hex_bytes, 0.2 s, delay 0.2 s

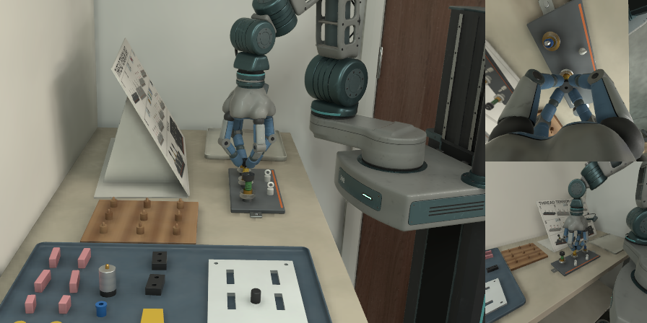R 26 428 1302, -1 100 0, 44 0 -90, 19, tips 0 -19 156, 19 0 157, 0 19 156, -18 0 157. Base. Camera 504, 1 32 95, 100 -4 0

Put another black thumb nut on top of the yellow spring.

7FF8017F57FD7FED43FA1800800800800800800800800800800800800800800800
